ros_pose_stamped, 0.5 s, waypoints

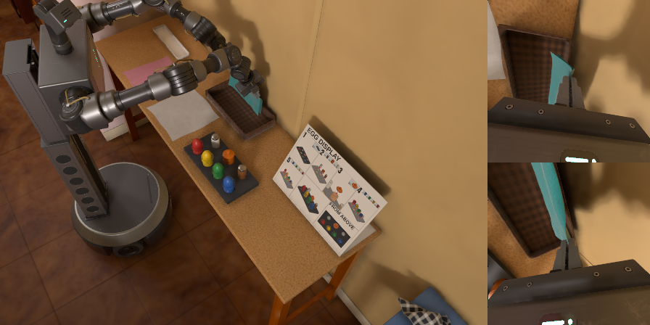R 758 -123 181, 37 12 -92, 88 28 39, 2. L 696 72 179, 38 12 -92, 88 28 40, 2. Camera 376 -1348 1486, 15 56 -82, 97 -25 1
right_pose: {position: {x: 0.7583, y: -0.1227, z: 0.1809}, orientation: {x: 0.577, y: 0.792, z: 0.162, w: 0.117}}
right_gripper: {position: 0.0023}
left_pose: {position: {x: 0.6959, y: 0.0724, z: 0.1791}, orientation: {x: 0.578, y: 0.790, z: 0.165, w: 0.117}}
left_gripper: {position: 0.0023}

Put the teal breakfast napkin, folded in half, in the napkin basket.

right_pose: {position: {x: 0.7953, y: -0.1097, z: 0.1571}, orientation: {x: 0.555, y: 0.799, z: 0.192, w: 0.132}}
right_gripper: {position: 0.0055}
left_pose: {position: {x: 0.7230, y: 0.0812, z: 0.1560}, orientation: {x: 0.556, y: 0.798, z: 0.193, w: 0.133}}
left_gripper: {position: 0.0054}
